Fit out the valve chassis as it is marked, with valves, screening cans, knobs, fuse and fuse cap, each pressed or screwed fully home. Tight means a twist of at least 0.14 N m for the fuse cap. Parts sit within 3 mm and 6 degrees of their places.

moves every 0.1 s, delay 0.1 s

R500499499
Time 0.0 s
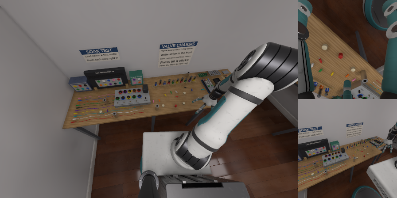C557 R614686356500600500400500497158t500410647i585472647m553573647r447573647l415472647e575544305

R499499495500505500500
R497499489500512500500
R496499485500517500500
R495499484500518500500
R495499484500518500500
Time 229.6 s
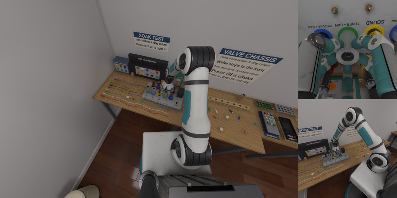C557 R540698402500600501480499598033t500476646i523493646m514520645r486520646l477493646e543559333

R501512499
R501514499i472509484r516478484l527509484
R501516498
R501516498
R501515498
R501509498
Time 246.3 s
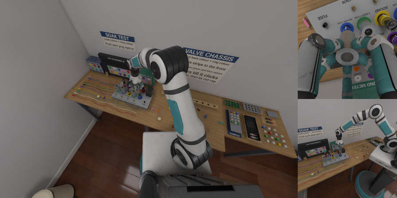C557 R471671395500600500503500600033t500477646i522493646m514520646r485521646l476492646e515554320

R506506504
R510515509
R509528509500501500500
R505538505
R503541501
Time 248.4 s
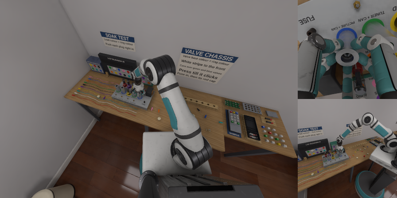C557 R473699400500600501504499600033t500476646i522492645m514519645r485521645l476492646e510569333

R502511498
R502506498
R502506498
R502506498
hold
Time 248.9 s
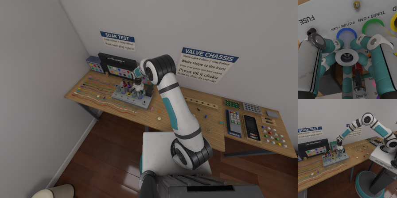C557 R474699399500600501504499600033t500476646i522492645m514519645r485521646l476491646e511568332

hold
R502501498
R502497498
R502497499
hold
R501497498
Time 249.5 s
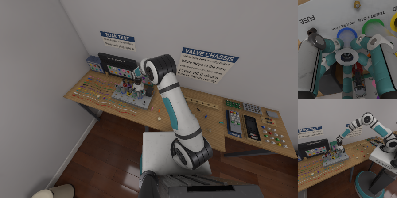C557 R474698398500600501504499600033t500476646i522492646m514519646r485521646l476492646e511568331

hold
Rt500515493i480507489m488483489r512483489l521507489
R502498499t500505498i493502497m496494497r504494497l508503497
Rt500499500i500499500m500500501r500500501l500499500
R501499499m500501500r500501500l499500500
Rt500499499i500500499r500500499
Ri500500499m500500499r500500499l499500499
Rt500498499i502500499m501502499r498502499l498499499
Rt500496500i503499500m502503500r498503500l496499500
Rt500497500i503499500m502503499r498503500l497499500
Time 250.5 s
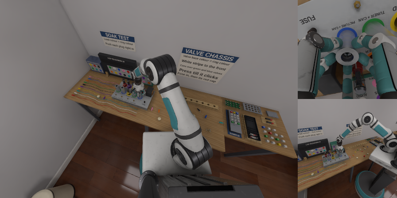C557 R474698398500600501504499600039t500473646i525492646m516522646r484523646l474491646e511568331

R501497499i503499500m501502500r499501500l499500500
R502486499t500499500i502499500
R504474498t500500501i500500501m500501502r500499501
R514466494500499500500t500501500i499501500m500499500r501499500l502501500
R527466488500498500500t500508497i489504496m494491496r506491496l511504496
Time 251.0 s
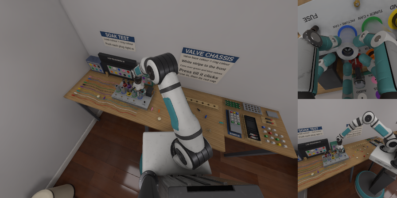C557 R475693398500600501504499600045t500470646i528490646m518525646r482525646l471490646e513564329

R540476484500497500500t500501500i500501500m499499500r501499500l501501500
R548491480500497500500t500505498i493502497m495493497r505493497l506502497
R551502479500497500500t500496502i505498502m502504502r498503502l495499502
R551507479500496500500l496499502
R551510479500496499500m503504502
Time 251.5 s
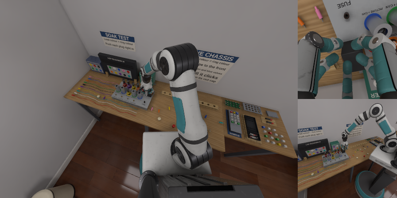C557 R495684390499600501499499600033t500475645i522493644m514519644r486519644l477492644e524551321

R551510479499496499500
R550510479499497500500
R550510479500497500500
R551510479500496499500
R551509479500496499500
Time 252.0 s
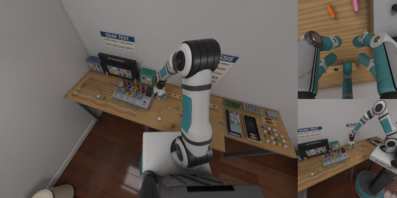C557 R522690380499600501492499600041t500471647i527491646m517523646r483523646l473491647e535547319

R550510479500497500500
R550510479500497500500
R551510479500496499500
R551510479500496499500
R550510479500497499500
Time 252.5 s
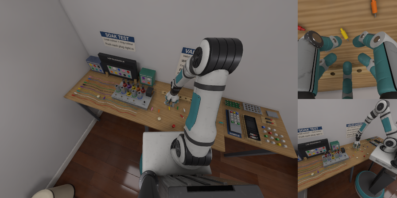C557 R549696370499600501485499599041t500471647i527491646m517523646r483523646l473491647e548545318

R550510479500497500500
R550510479500496500500
R550510479500496499500
R550510480500497499500
R548510480500497499500
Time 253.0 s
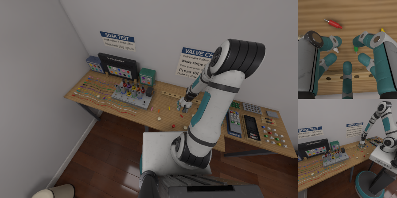C557 R576702359499600501479499598041t500471647i527491646m517523646r483523646l473491647e563547317

R544509482500497499500
R540507484500497499500
R533506486
R526505488500498499500
R520503491
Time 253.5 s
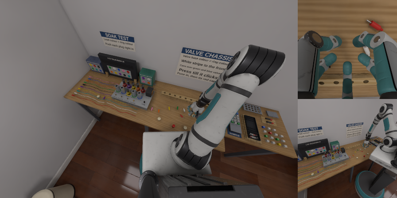C557 R598707351499600501474499597041t500471647i527491646m517523646r483523646l473491647e577551316

R514502493500499500500
R507501496
hold
hold
hold
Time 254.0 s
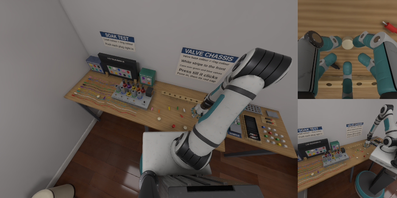C557 R605708348499600501472499596041t500471647i527491646m517523646r483523646l473491647e581552315

hold
hold
R499500499
R498500499
hold
hold
